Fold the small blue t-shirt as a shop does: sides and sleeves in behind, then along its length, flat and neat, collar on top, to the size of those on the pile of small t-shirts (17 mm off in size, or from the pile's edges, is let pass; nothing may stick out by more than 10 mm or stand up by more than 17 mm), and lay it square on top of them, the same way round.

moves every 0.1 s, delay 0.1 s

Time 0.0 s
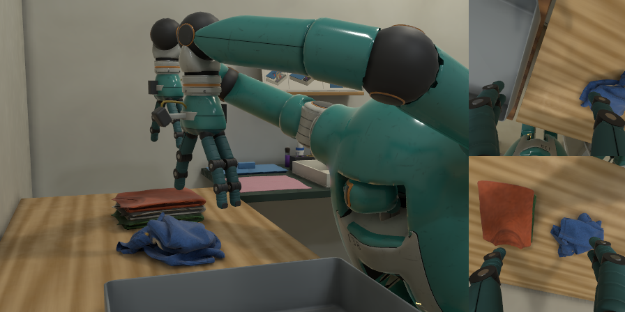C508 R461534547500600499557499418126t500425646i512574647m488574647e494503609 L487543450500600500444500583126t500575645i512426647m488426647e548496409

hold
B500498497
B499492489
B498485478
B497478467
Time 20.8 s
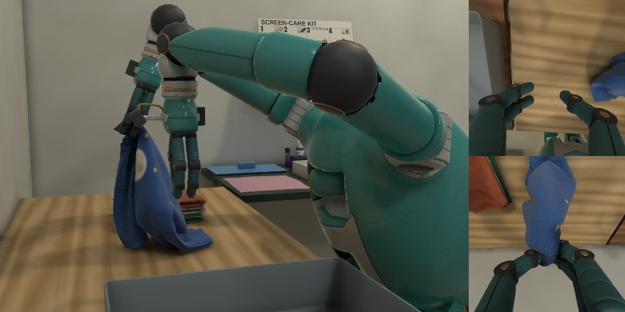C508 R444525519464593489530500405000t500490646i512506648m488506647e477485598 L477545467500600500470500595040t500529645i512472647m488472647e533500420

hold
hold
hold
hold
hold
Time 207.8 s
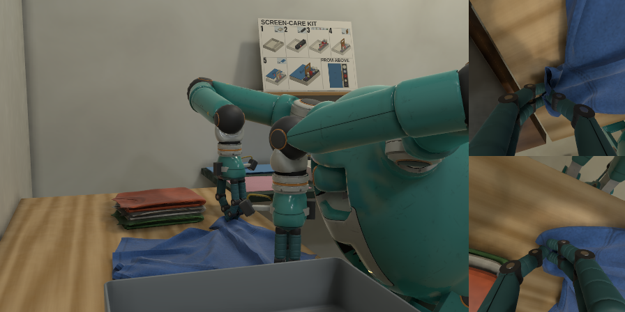C508 R496583562500600500564500423000t500495647i512507648m488506647e476510633 L523583460500600500518500598000t500505647i512493647m488493647e579505415

R500505500t500510493i500492495m500492495 Lt500490493i500508495m500508495
Rt500494498i500505498m500506499 L500502500t500506497i500495498m500495498
Rt500483499i500514499m500515500 Lt500516499i500486499m500486499
Rt500481500i500515500m500516500 Lt500518500i500484500m500485500
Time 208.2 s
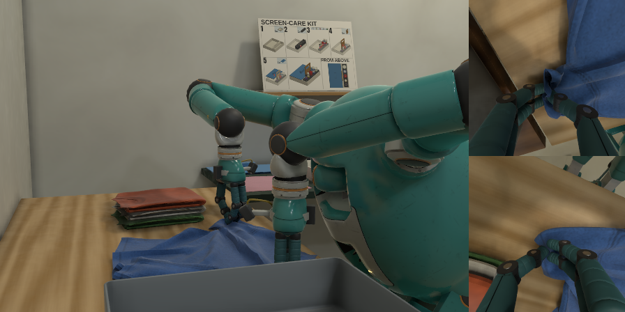C508 R496584562500600500564500423005t500489645i512512646m488511646e476511633 L523585460500600500518500598006t500511644i512489645m488489646e578505415

Rt500487500 Lt500513501i500489501
Rt500495500i500505500m500505500 Lt500505501
Ri500501500 Lt500501500
hold
hold
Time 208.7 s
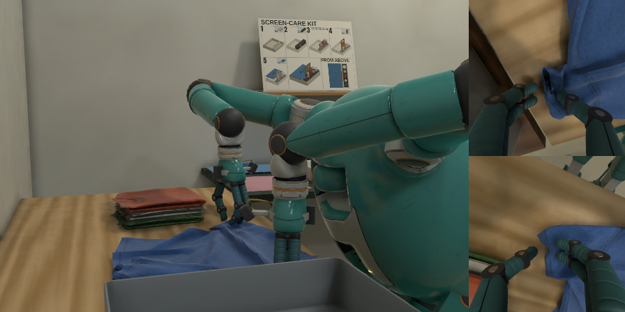C508 R496584562500600500564500423028t500477645i512522647m488522646e476511633 L523584460500600500518500598029t500523645i512478646m488478646e578505415

R500492502 L501494498
R499484504 L501488497m500501500
R499481504 L500485498
R499481502 L499485498
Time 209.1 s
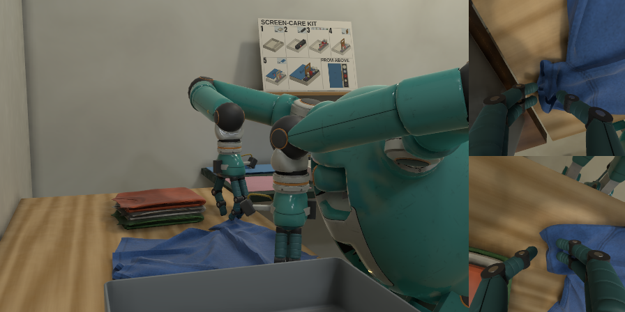C508 R496579564500600500564500423028t500477645i512522647m488522646e478508635 L523580459500600500518500598028t500523645i512478646m488478646e581504415

R499481501 L499485499
R499481500t500499500i500501500m500501500 L498483499t500501500i500499500m500498500
R497480498500502500500 L496481500500498500500
R494479495500505501500 L491479502500495500500i500499500
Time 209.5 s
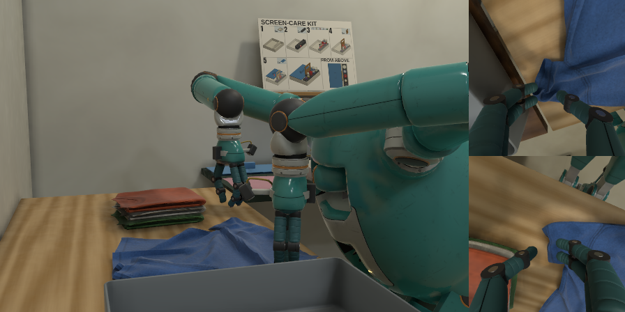C508 R495571563500600500563500422029t500476645i512523647m488523647e479504636 L522573458500600500517500599030t500524645i512477646m488477646e582503415

R489478491501506500500i500501500e501487493 L484476504500494500500
R485477487501506500500 L478474505500494500500
R481476483500506500500 L473473506500494500500e475486508
R478477481500505500500 L470474507500494500500e472484510
